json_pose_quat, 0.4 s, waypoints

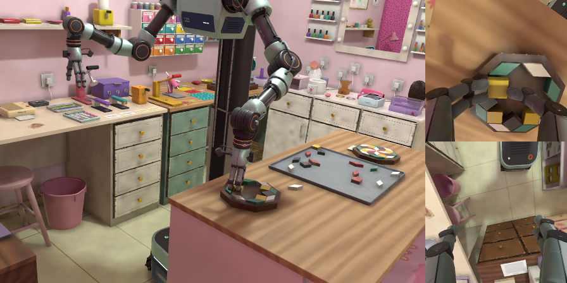R 553 -282 242, 0 0 -100, 0 100 0, 126, tips 0 -75 146, 12 74 147, -12 74 147. L 343 571 46, 0 0 -100, -83 -56 0, 26, tips 0 24 130, 12 -19 131, -12 -19 131. Base. Camera 1201 1447 629, -61 -72 -33, -78 62 8
{"right": {"position": [0.553, -0.282, 0.242], "rotation": [0.001, 0.001, -1.000, 0.001], "gripper": 0.126, "thumb": [0.000, -0.075, 0.146], "index": [0.012, 0.074, 0.147], "middle": [-0.012, 0.074, 0.147]}, "left": {"position": [0.343, 0.571, 0.046], "rotation": [0.000, -0.884, 0.467, 0.000], "gripper": 0.026, "thumb": [0.000, 0.024, 0.130], "index": [0.012, -0.019, 0.131], "middle": [-0.012, -0.019, 0.131]}, "base": [0.000, 0.000, 0.000]}

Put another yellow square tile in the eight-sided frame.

{"right": {"position": [0.552, -0.282, 0.242]}, "left": {"position": [0.343, 0.572, 0.044], "rotation": [0.000, -0.883, 0.469, 0.000], "gripper": 0.011, "thumb": [0.000, 0.014, 0.125], "index": [0.012, -0.011, 0.128], "middle": [-0.012, -0.012, 0.128]}}
